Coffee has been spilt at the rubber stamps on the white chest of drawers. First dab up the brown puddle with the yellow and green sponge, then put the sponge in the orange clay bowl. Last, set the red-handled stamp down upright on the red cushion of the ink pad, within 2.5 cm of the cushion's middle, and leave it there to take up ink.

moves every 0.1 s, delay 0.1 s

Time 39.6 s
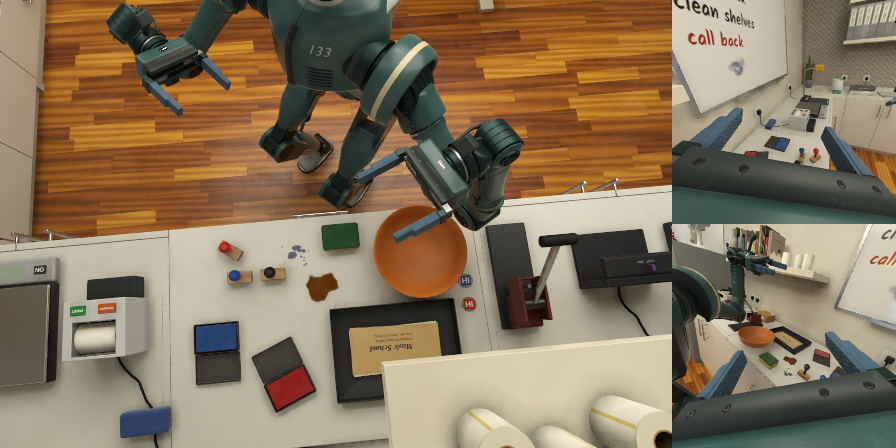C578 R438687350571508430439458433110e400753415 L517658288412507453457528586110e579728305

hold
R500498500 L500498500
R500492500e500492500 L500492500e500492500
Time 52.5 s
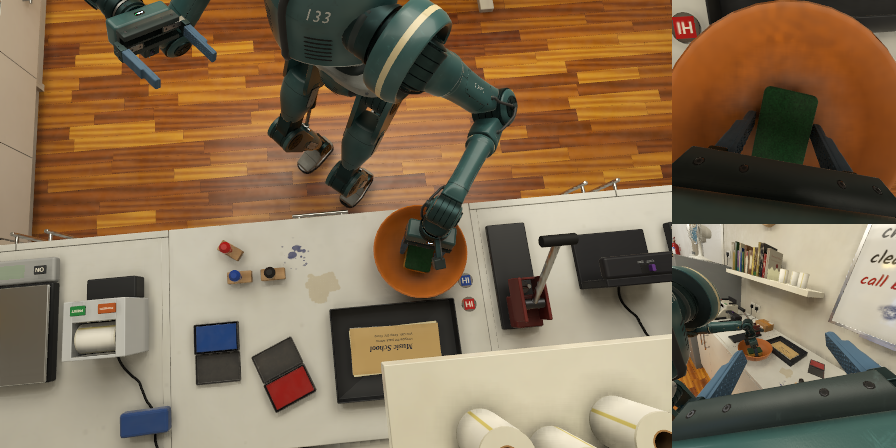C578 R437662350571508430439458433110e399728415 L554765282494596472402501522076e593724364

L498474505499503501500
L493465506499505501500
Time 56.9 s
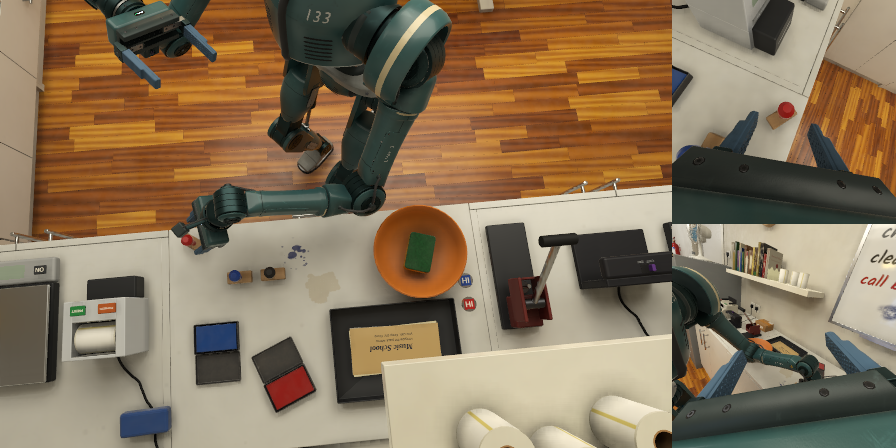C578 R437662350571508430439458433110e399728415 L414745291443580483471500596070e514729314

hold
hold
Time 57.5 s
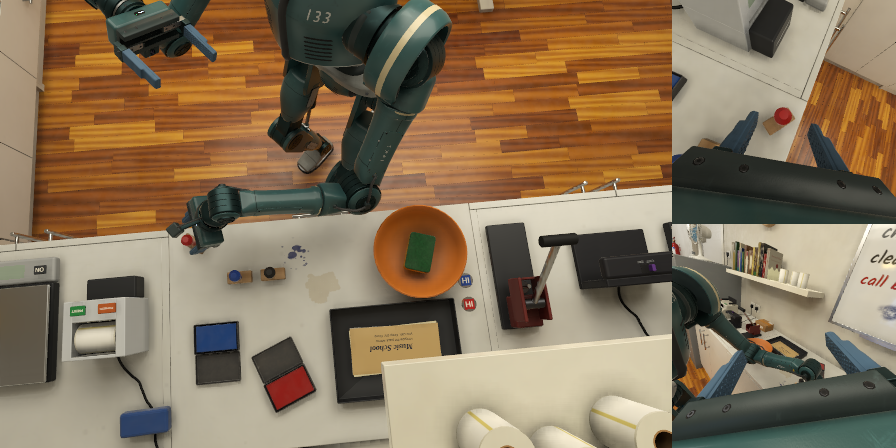C578 R438662350571508430439458433110e399728415 L411750290443580482471500596069e512729315

L484522496500500501479e492496500
L487518496e494495497
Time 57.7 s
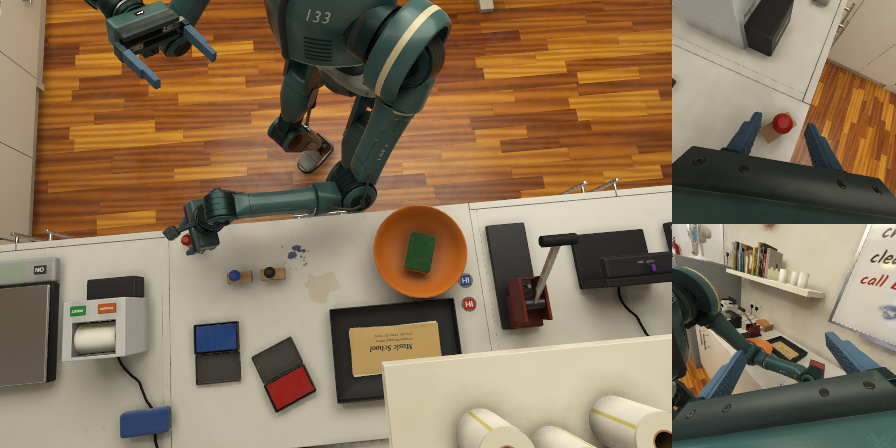C578 R437662350571508430439458433110e399728415 L407755290443580482471500596051e510728316

L491512497
L495507500
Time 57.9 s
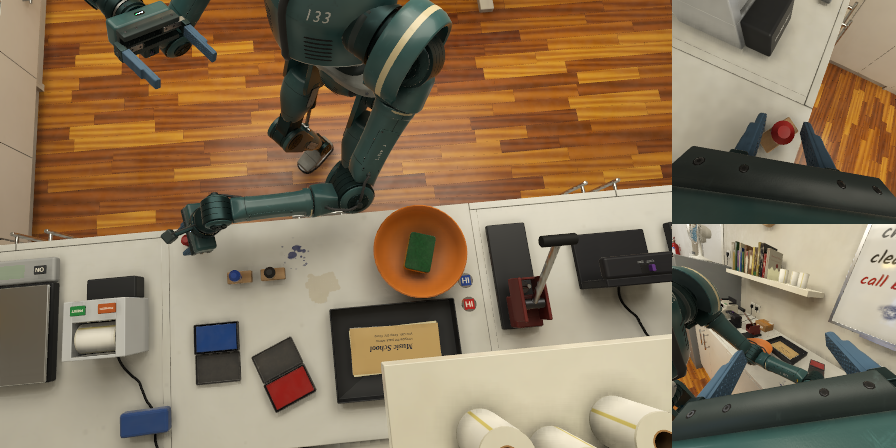C578 R438662350571508430439458433110e399728415 L405758289443580482471500596048e509727315

hold
hold
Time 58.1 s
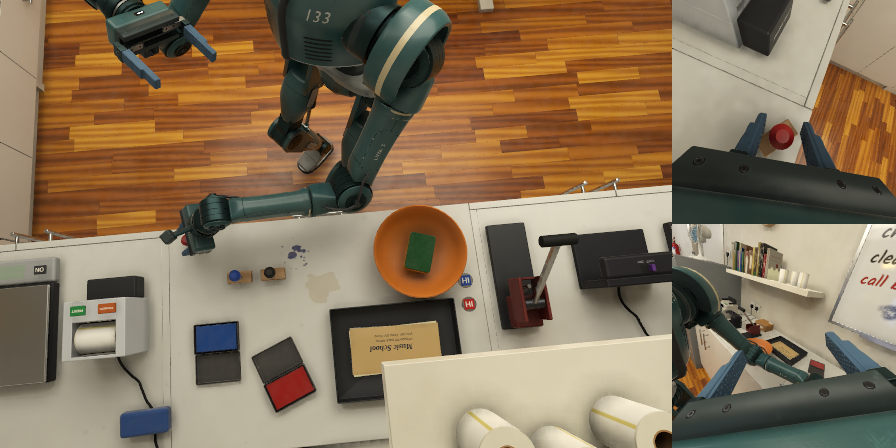C578 R437662350571508430439458433110e399728415 L404758289442580482471500596048e508727316

L501500499500500500469
hold
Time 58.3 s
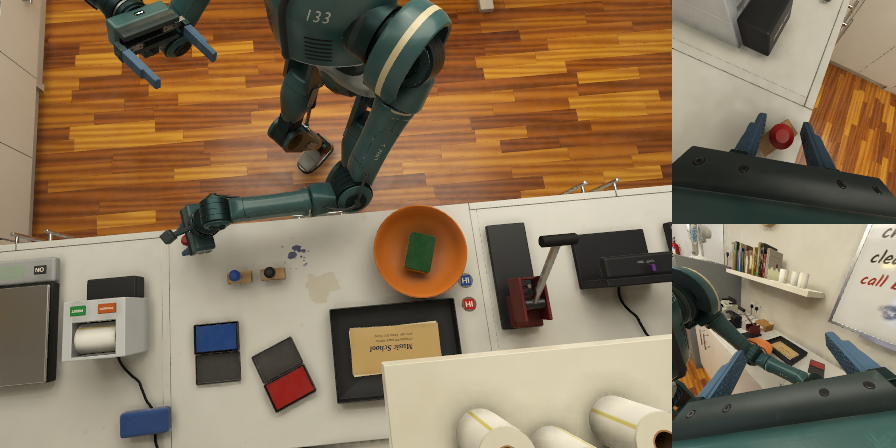C578 R437662350571508430439458433110e399728415 L405758289442580482471500596043e509727316

hold
hold
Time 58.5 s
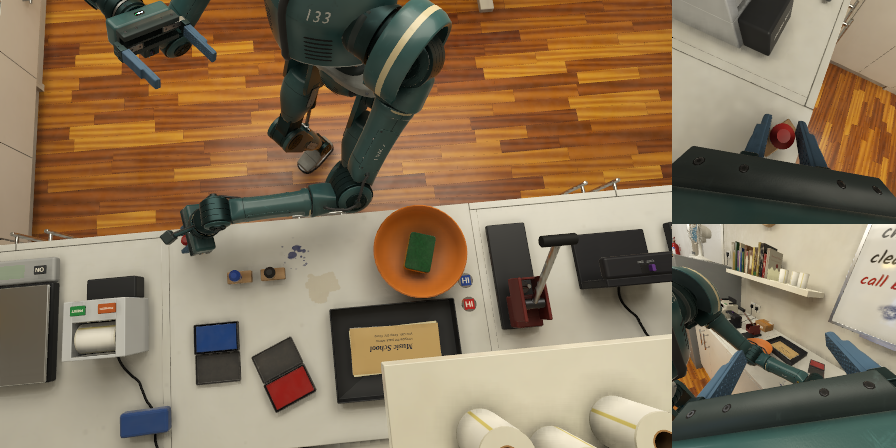C578 R437662350571508430439458433110e399728415 L405758289442580482471500596027e509727316

hold
hold
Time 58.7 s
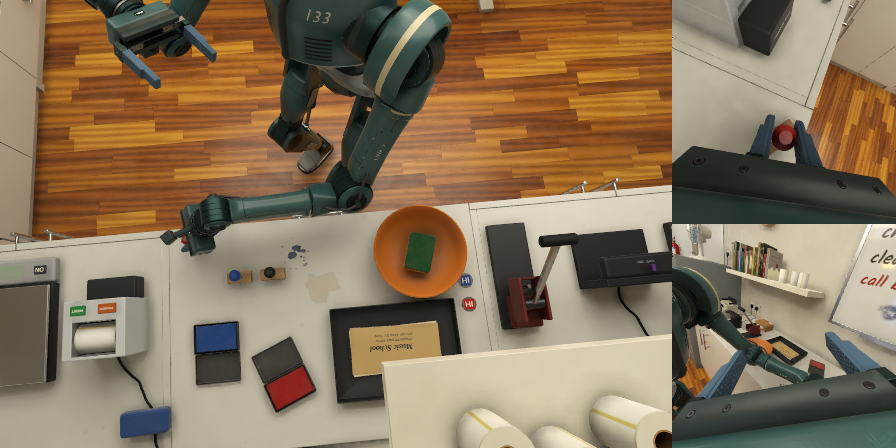C578 R437662350571508430439458433110e399728415 L405758289442580482471500596027e509727316

hold
hold
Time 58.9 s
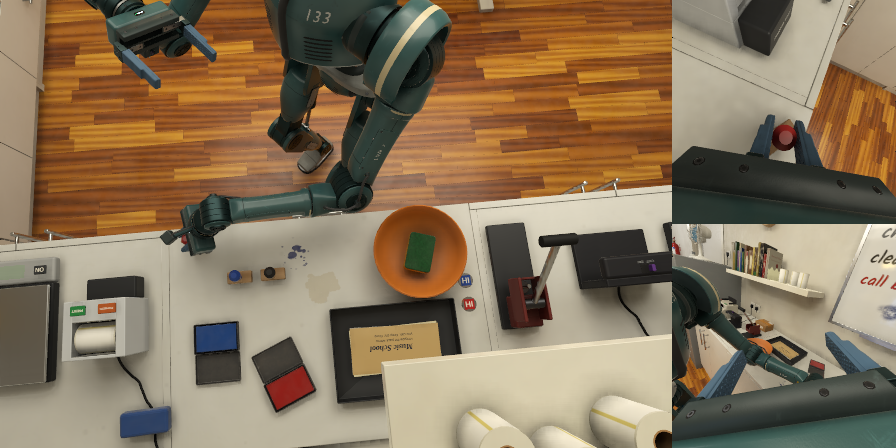C578 R437662350571508430439458433110e399728415 L405758289442580482471500596026e509727316

L500486500500498500500
L501471498500497500500
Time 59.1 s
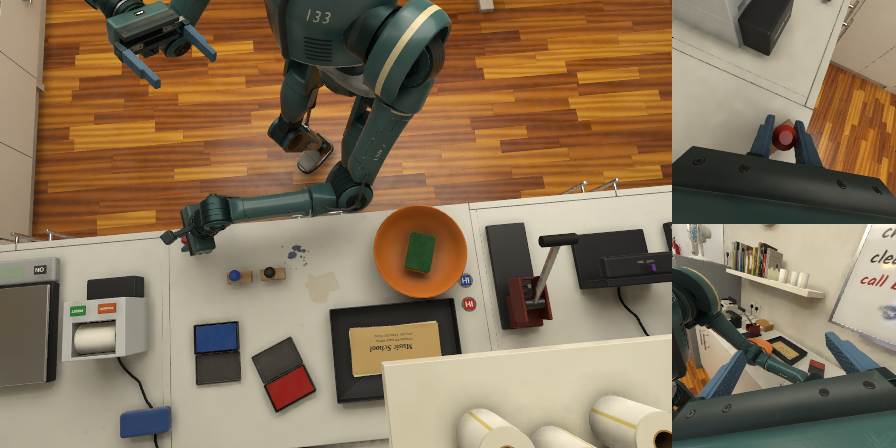C578 R437662350571508430439458433110e399728415 L405756289443580482470500595026e508727315

L505459492500496499500
L510455485500495499500
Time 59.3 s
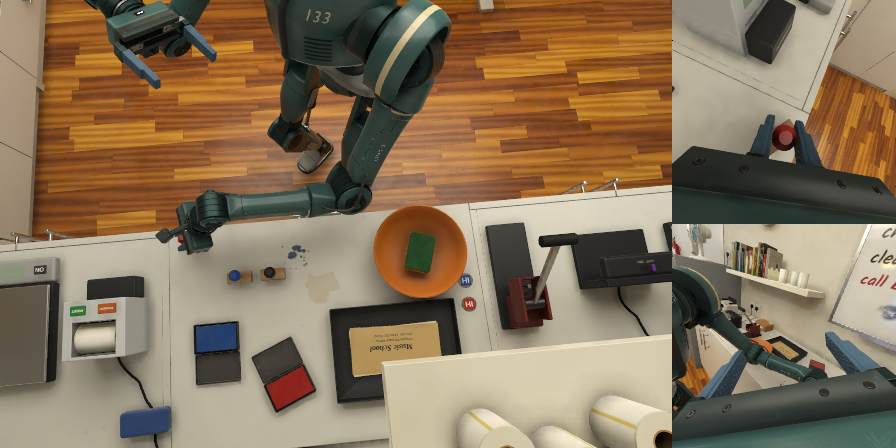C578 R437662350571508430439458433110e399728415 L406747287444580480467500594026e508725313

L518460475500492500500e507482478
L525469466500489500500e514483478
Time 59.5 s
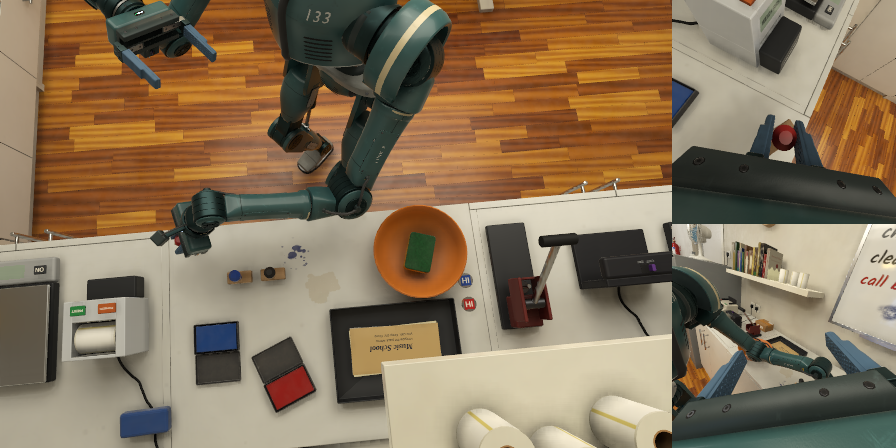C578 R437662350571508430439458433110e399728415 L409738282445580476461501592026e509721308

L529482460500488500500
L531492456500487500500
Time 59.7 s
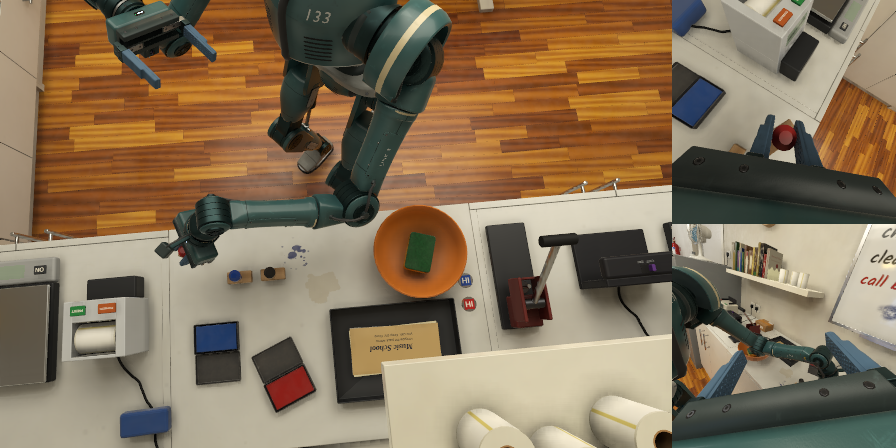C578 R438662350571508430439458433110e400728415 L416733273447580471453500588026e513718305

L533497454500488500500
L533500455500489500500
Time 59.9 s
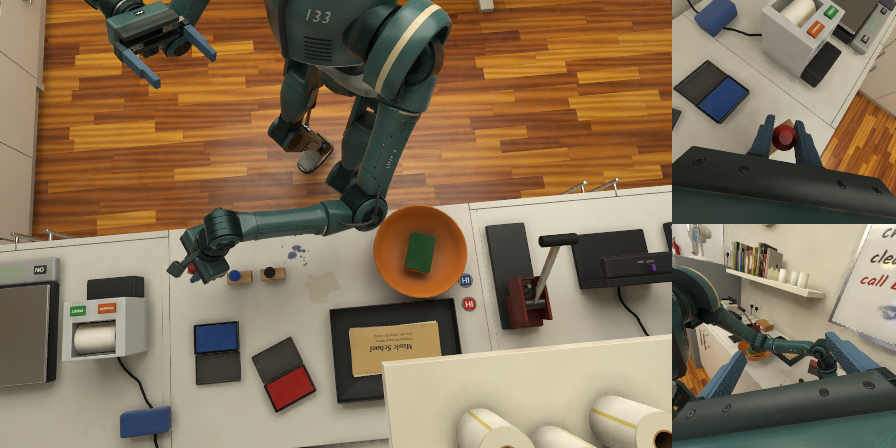C578 R437662350571508430439458433110e400728415 L423732263450580467444500583026e517717302

L533501455500489499500
L533500455500488499500
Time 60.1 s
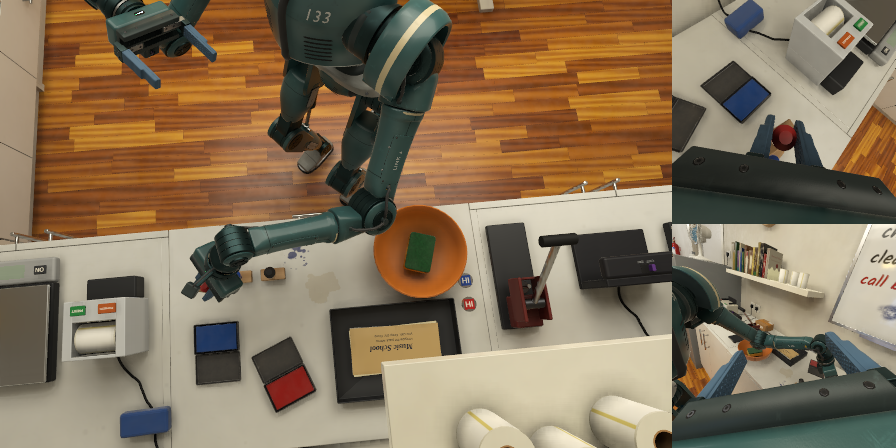C578 R438662350571508430439458433110e400728415 L430733253453580463438500578026e521716300

L533499454500488500500
L534500454500489500500e511495494
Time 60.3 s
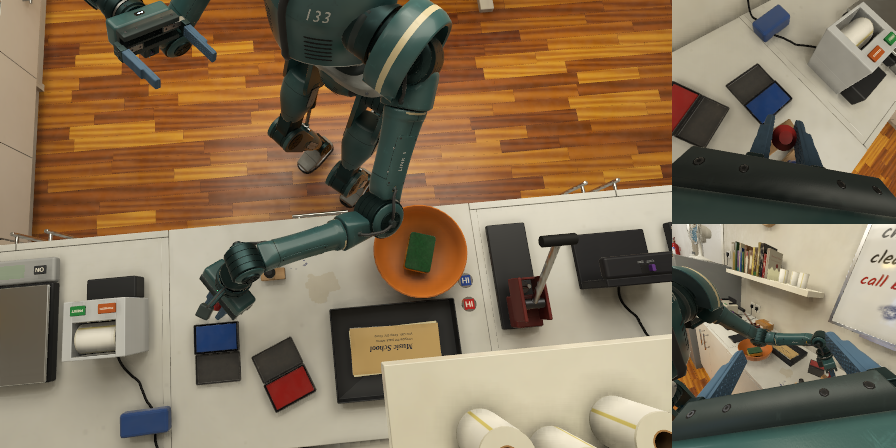C578 R437662350571508430439458433110e399728415 L438732243457580459431500572026e524714298

L534501455499489500500
L533500455499488500500
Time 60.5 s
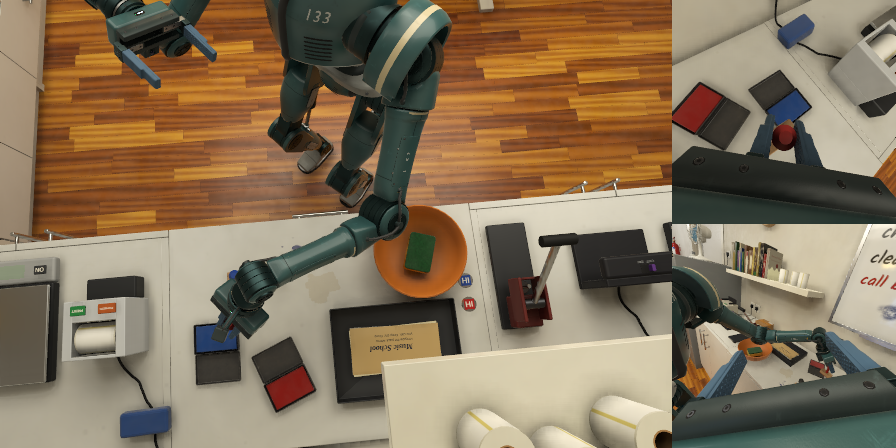C578 R438662350571508430439458433110e399728415 L445733233461580455425500566026e526713297

L533499455500488500500
L534500456500489500500
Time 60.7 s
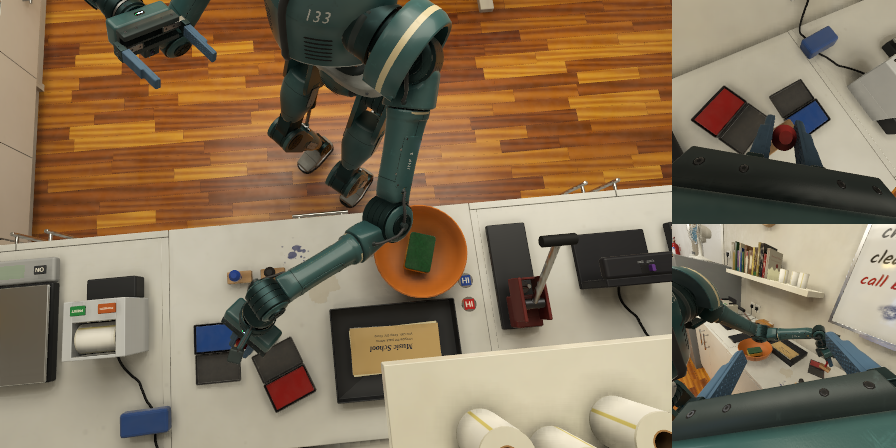C578 R437662350571508430439458433110e399728415 L453732222465580452419500559026e528710295

L533502456500489499500
L533505456500488499500e501480490
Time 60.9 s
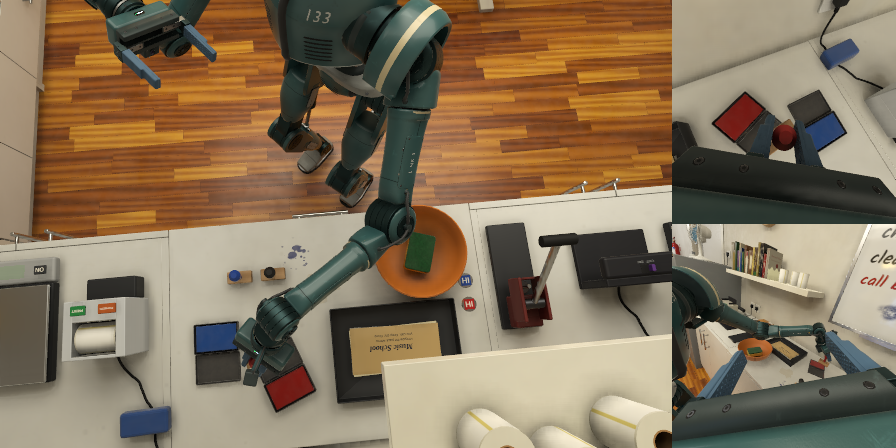C578 R438662350571508430439458433110e399728415 L460733212469581449414500552026e528707293

L529514461499488500500
L524524468499490500500
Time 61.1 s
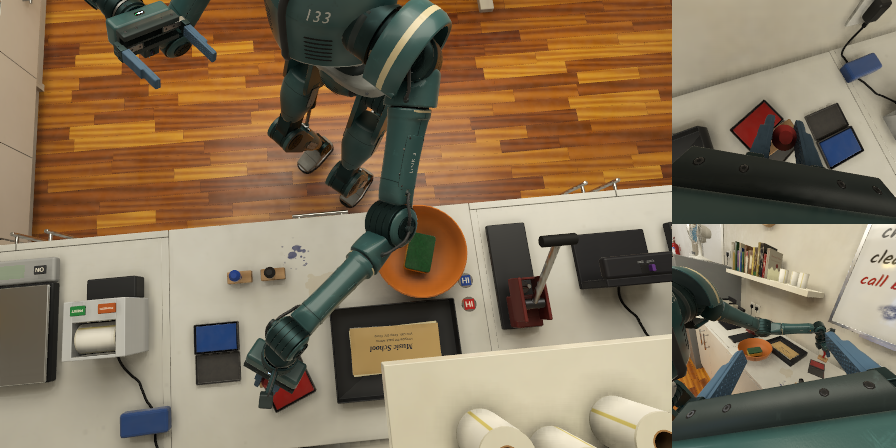C578 R437662350571508430439458433110e399728415 L467735203474580447410500544026e528703291

L515532480500493500500e493495499
L507533490
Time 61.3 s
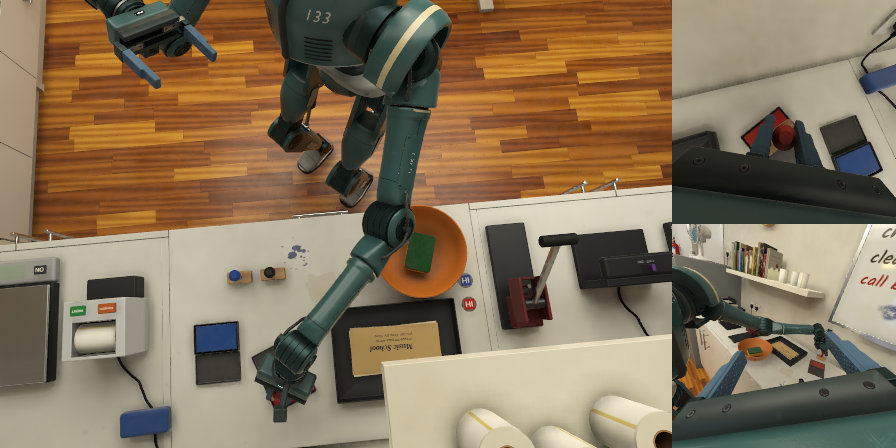C578 R437662350571508430439458433110e399728415 L471744198477580445407500538026e526702291

L503527496499498500500
L500520500
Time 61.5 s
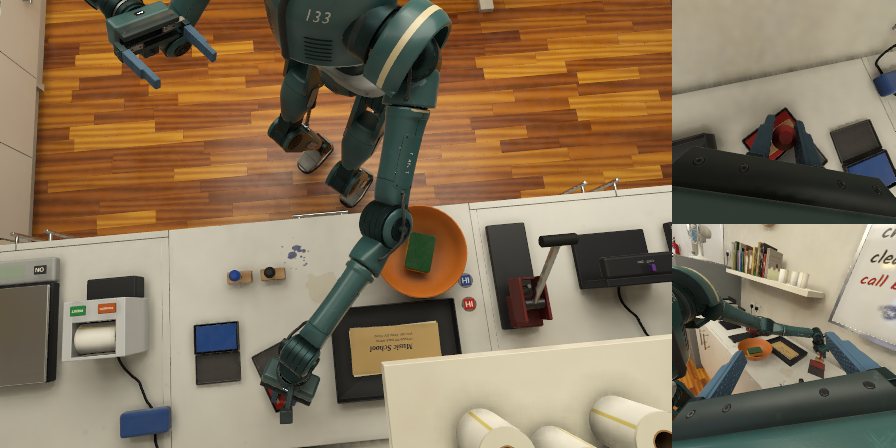C578 R438662350571508430439458433110e399728415 L471749197478580445407500537026e524703291

L500510501
hold
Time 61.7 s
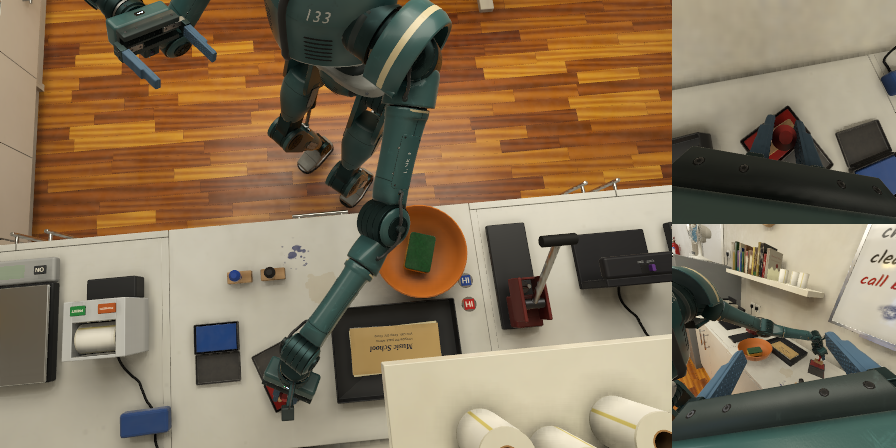C578 R437662350571508430439458433110e399728415 L471751197478580444407500537026e524703292

L500500500
hold
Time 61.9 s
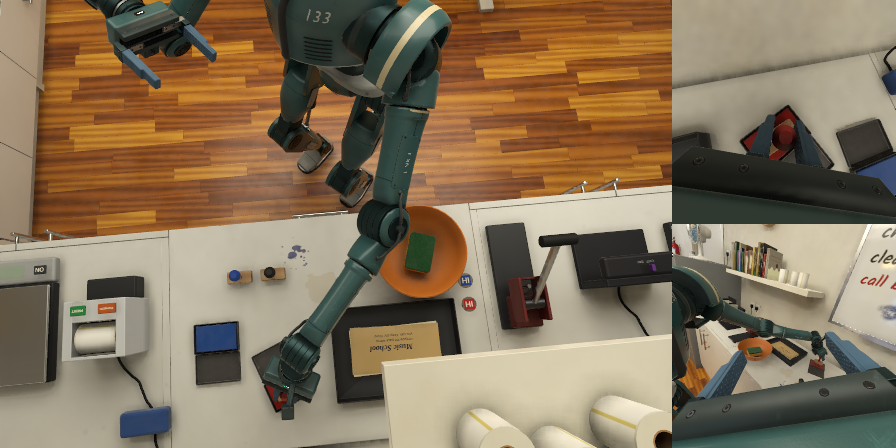C578 R437662350571508430439458433110e399728415 L472751197478580444407500537026e524703292

L499500500
L499501500
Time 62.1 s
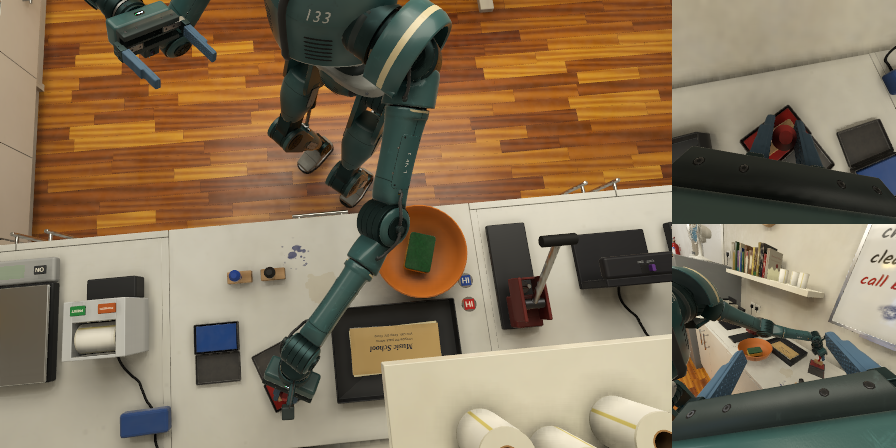C578 R437662350571508430439458433110e399728415 L471751197478580444407500537026e524703292

L500503500
L500504500
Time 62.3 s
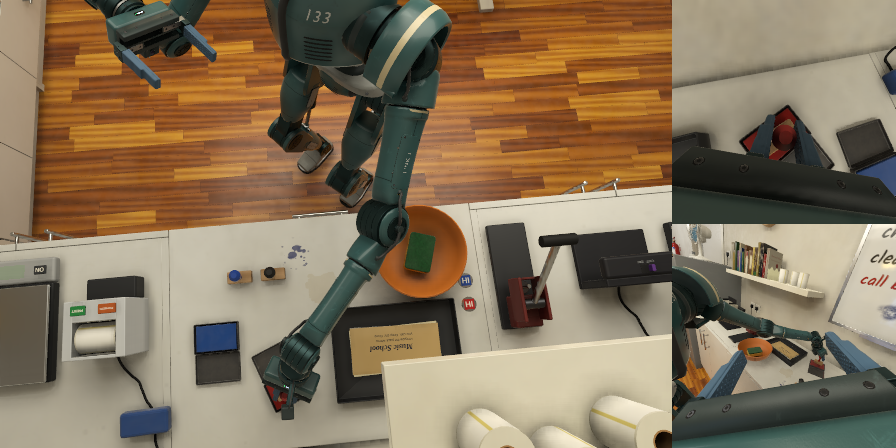C578 R437662350571508430439458433110e399728415 L471752197478580444407500537026e523703292

L500505500501500500500
L500505500
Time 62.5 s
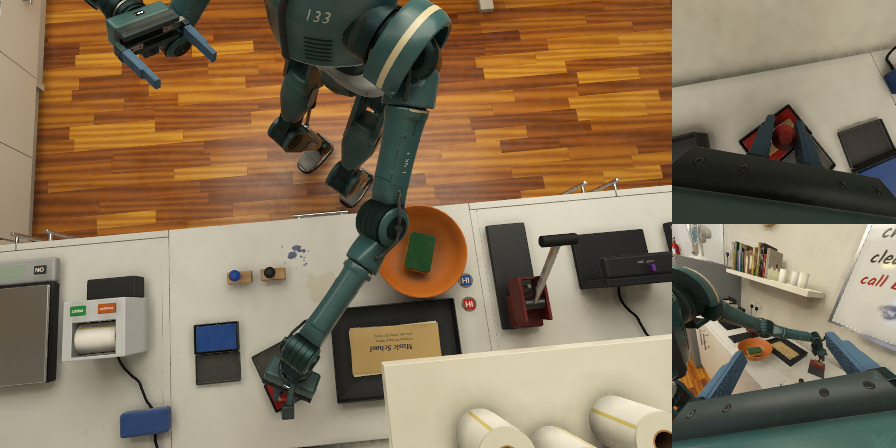C578 R438662350571508430439458433110e399728415 L471753197478580445407500537026e523703292

L500504500
L500504500
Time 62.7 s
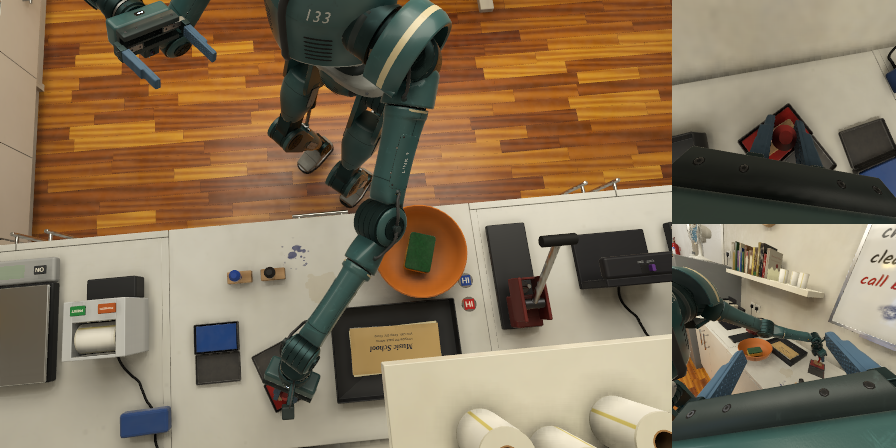C578 R437662350571508430439458433110e399728415 L471754197478581445407500537026e522703292

L500504500
L500500500
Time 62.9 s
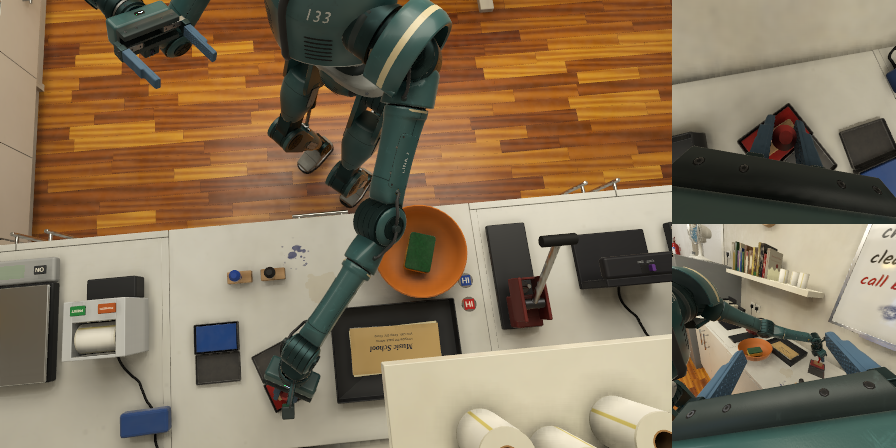C578 R438662350571508430439458433110e399728415 L471754197478580445407500537026e522703292

hold
hold
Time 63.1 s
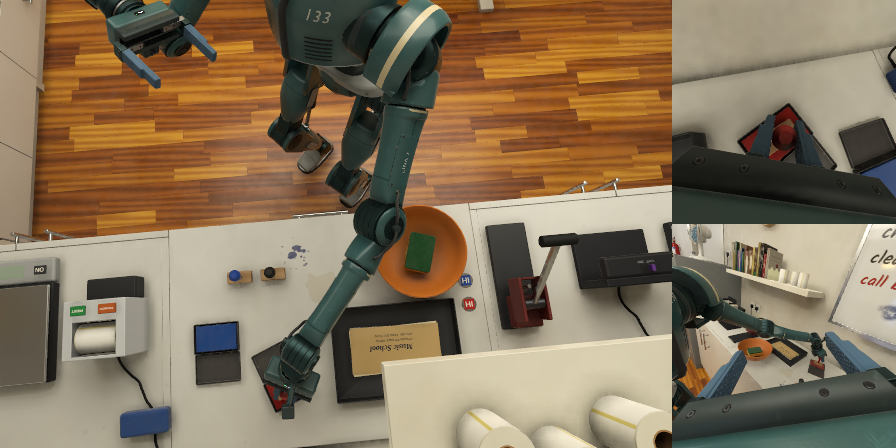C578 R437662350571508430439458433110e399728415 L471754197478581445407500537026e522703292

hold
hold
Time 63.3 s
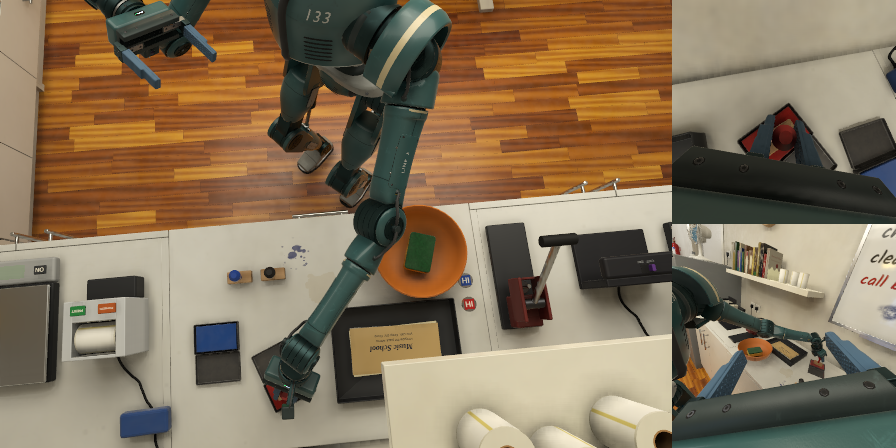C578 R437662350571508430439458433110e399728415 L471754197478580445407500537026e522703292

hold
L500500500500500500524
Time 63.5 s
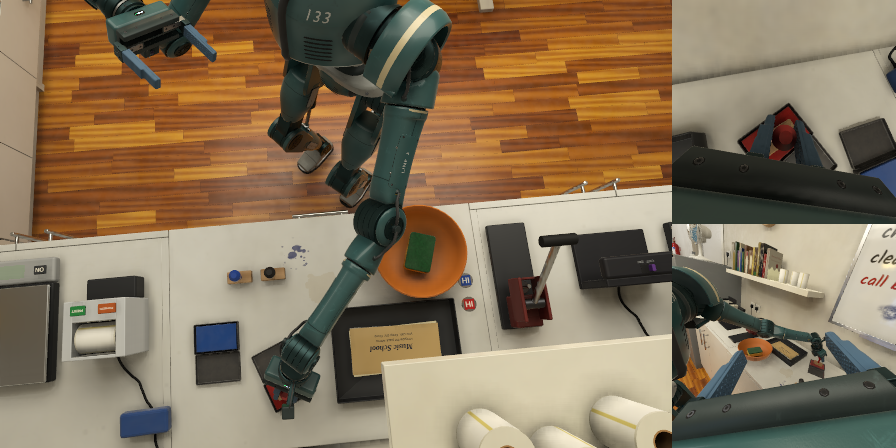C578 R437662350571508430439458433110e399728415 L471754197478581445407500537026e522703292

hold
hold
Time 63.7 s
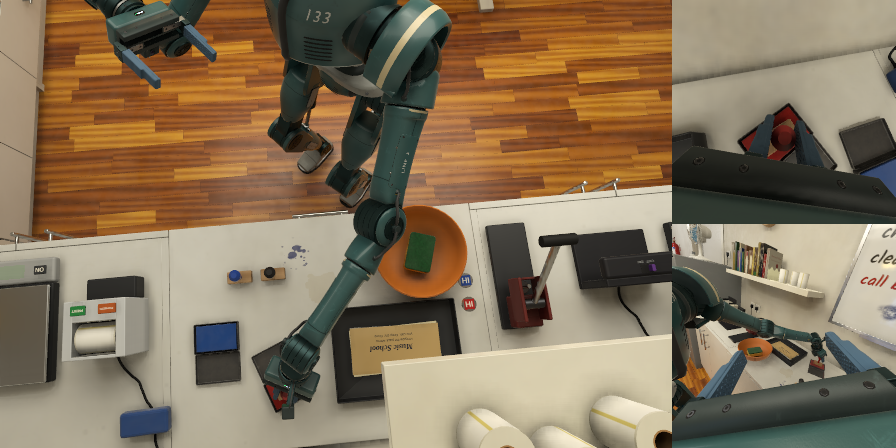C578 R437662350571508430439458433110e399728415 L471754197478581445407500537038e522703292

hold
hold
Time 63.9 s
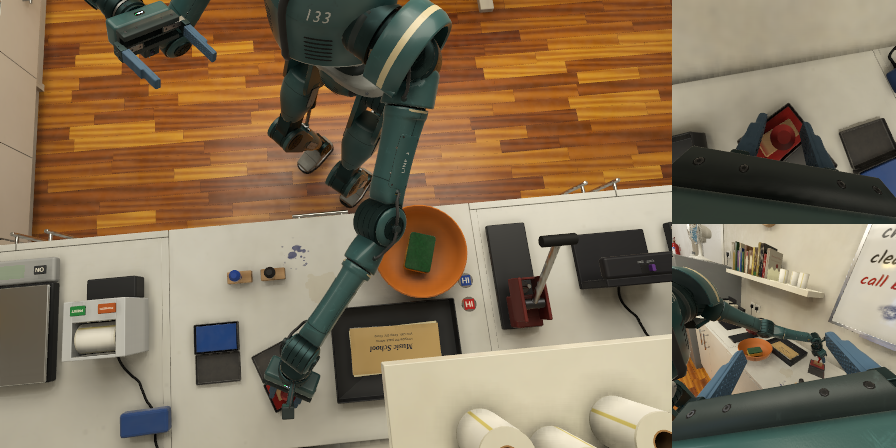C578 R437662350571508430439458433110e399728415 L471754197478581445407500537050e522703292

hold
L501497501
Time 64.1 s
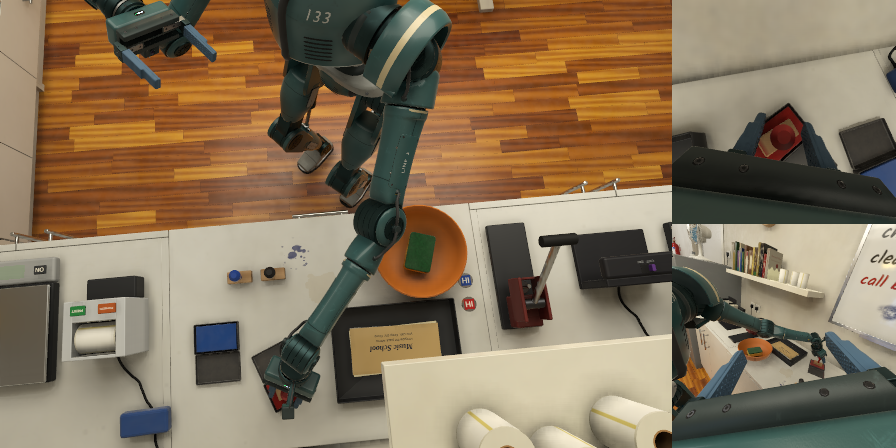C578 R437662350571508430439458433110e399728415 L471754197478581445407500537050e522703292

L502488506
L504479511500500500504
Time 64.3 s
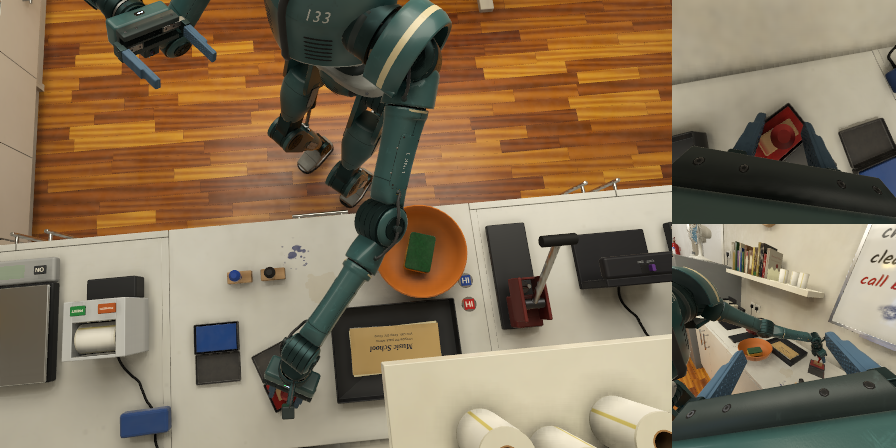C578 R437662350571508430439458433110e399728415 L472752198478580445407500537050e525704292

L506470515
L507464517500500500503
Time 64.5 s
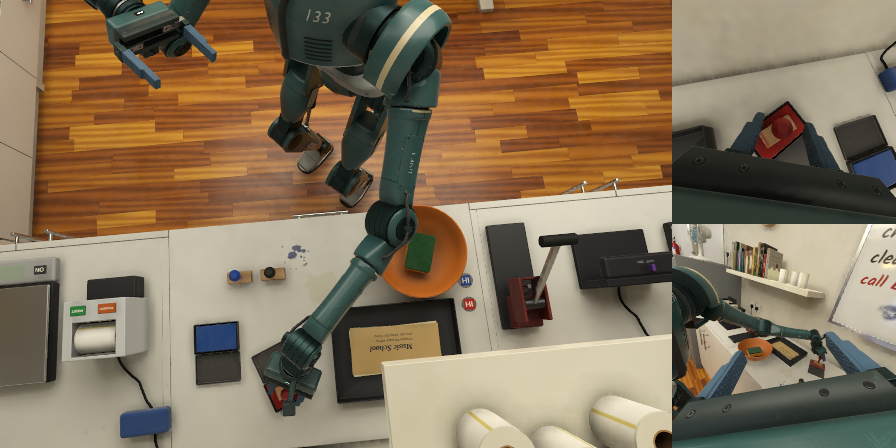C578 R437662350571508430439458433110e399728415 L473745202478580444407500537054e531705292

L507463517
L506466516
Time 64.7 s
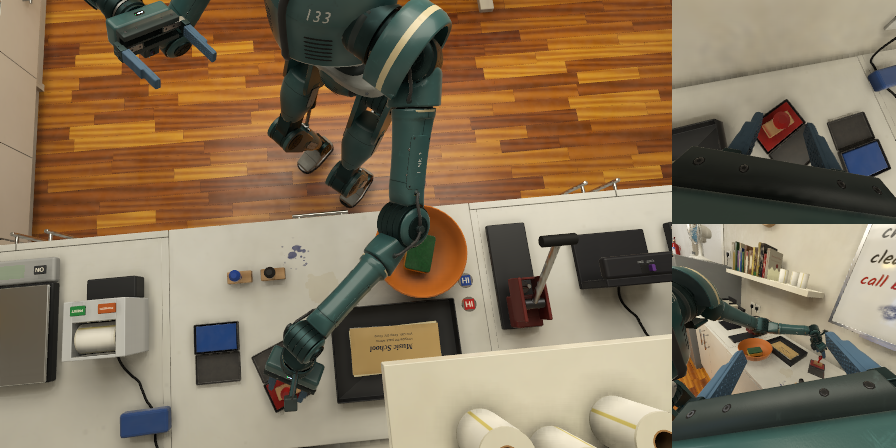C578 R437662350571508430439458433110e399728415 L475737205478580444407500537057e537705291

L505472513
L504477511
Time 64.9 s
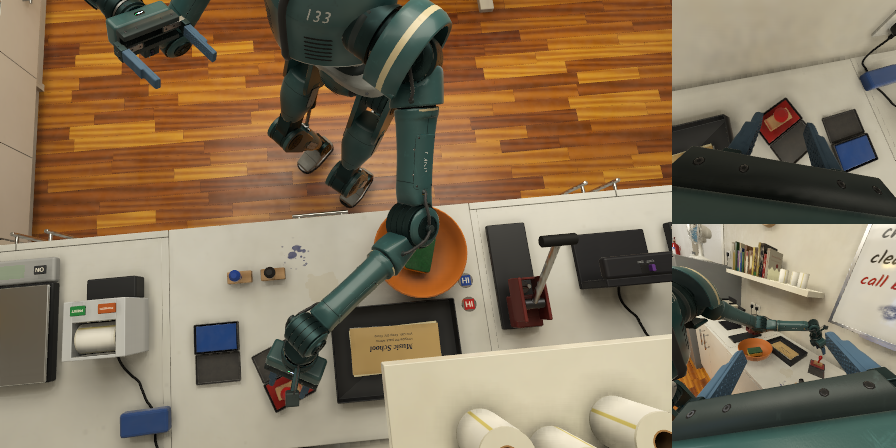C578 R437662350571508430439458433110e399728415 L476730208478580444407500537057e540704291

L503483508
L502489505501500500503
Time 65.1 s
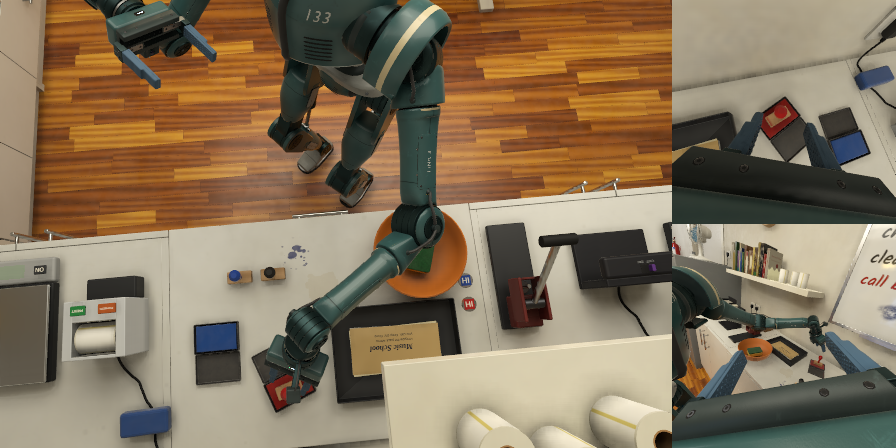C578 R438662350571508430439458433110e399728415 L477727210478580444407500537057e542703291

L500494502
hold
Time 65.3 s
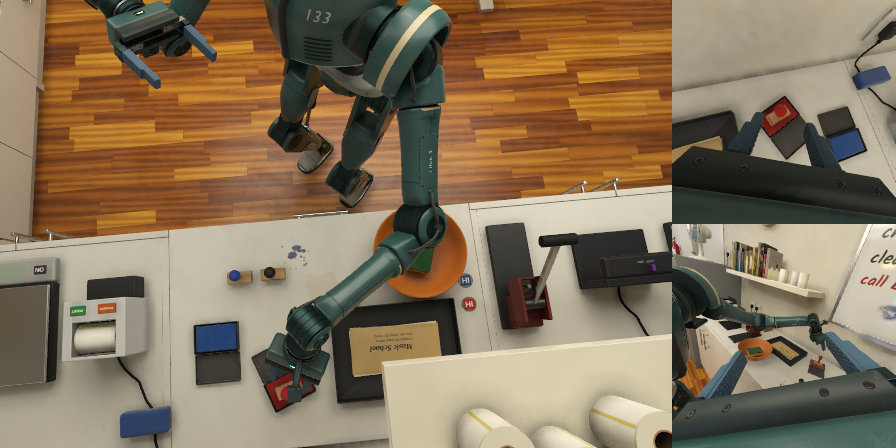C578 R438662350571508430439458433110e399728415 L477725211478580445407500537060e542702290

L500500500
hold
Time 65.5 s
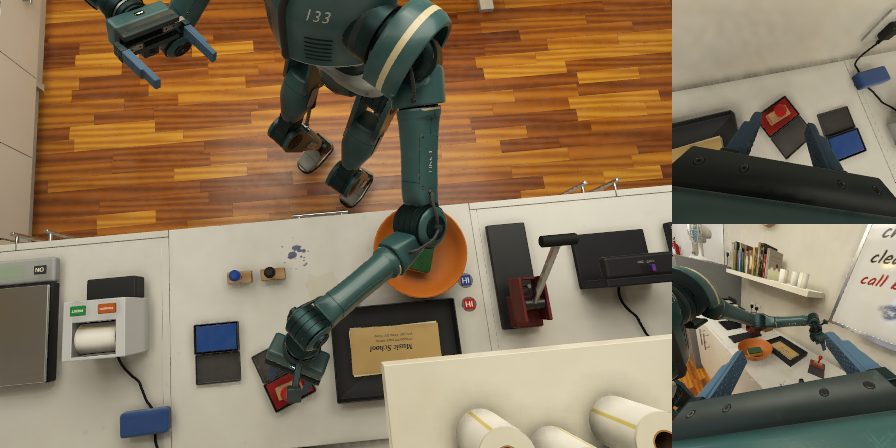C578 R438662350571508430439458433110e399728415 L477725211478581445407500537060e542702290

hold
hold
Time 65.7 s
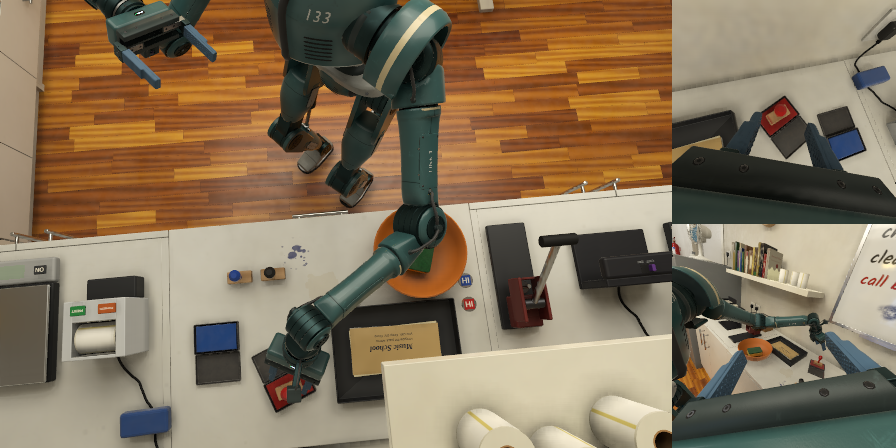C578 R437662350571508430439458433110e399728415 L477725211478581445407500537060e542702290

hold
hold
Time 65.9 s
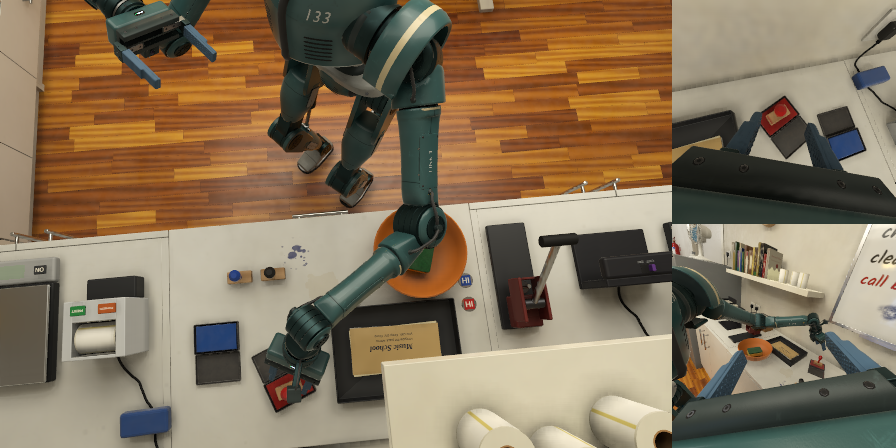C578 R437662350571508430439458433110e399728415 L477725211478581445407500537060e542702290

hold
hold
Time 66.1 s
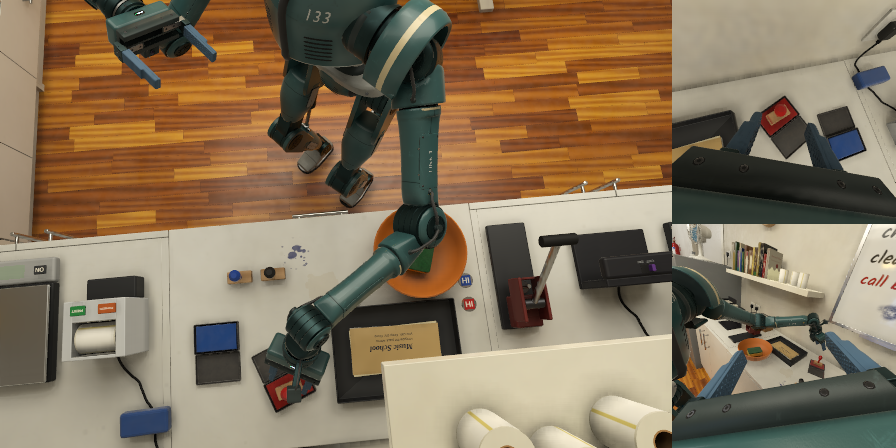C578 R437662350571508430439458433110e399728415 L477725211478581445407500537060e542702290

hold
hold
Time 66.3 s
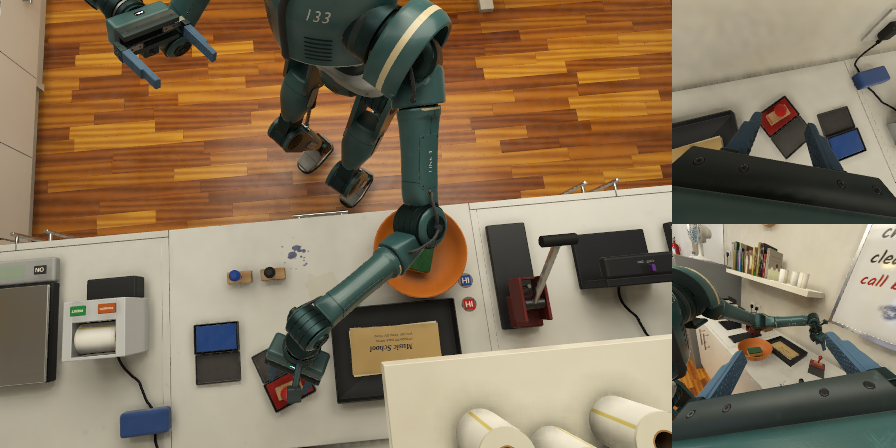C578 R437662350571508430439458433110e399728415 L477725211478581445407500537060e542702290

hold
hold
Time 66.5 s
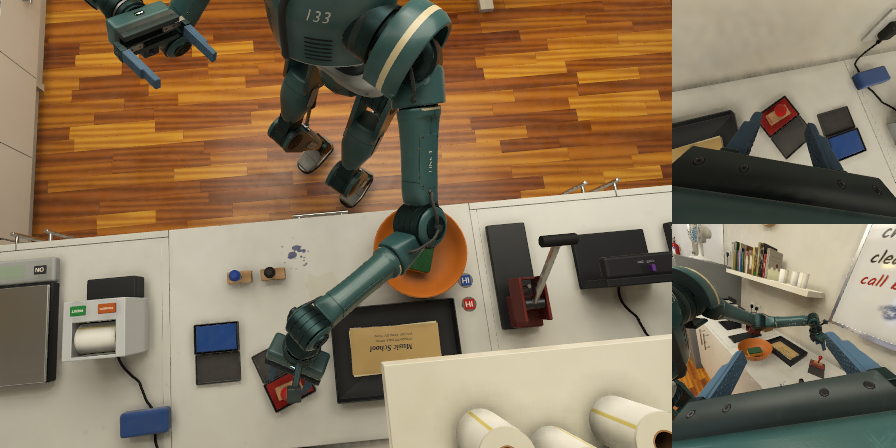C578 R437662350571508430439458433110e399728415 L477725211478581445407500537060e542702290

hold
hold
